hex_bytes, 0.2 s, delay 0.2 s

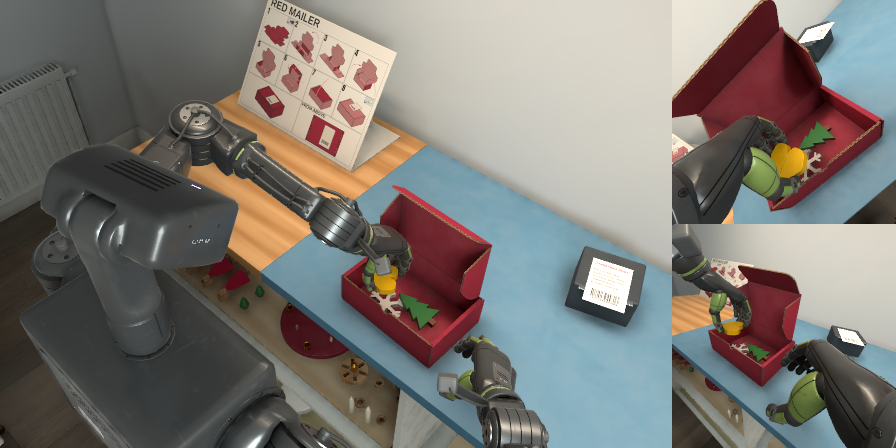R 194 921 562, -37 83 42, 45 -23 86, 61, tips 15 9 124, 21 85 125, 4 85 125, -12 85 121, -28 87 109. L 91 923 762, 0 100 0, -81 0 -59, 53, tips 15 -14 124, 21 -80 125, 4 -84 125, -12 -76 122, -27 -78 109. Base. Camera 1893, 0 72 70, 100 0 0

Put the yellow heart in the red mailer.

8087FF8018008008005CD8008008008008008008008008008008008008008008007FF7F77FC8008008009AC800800800800800800800800800800800800800800800800800800
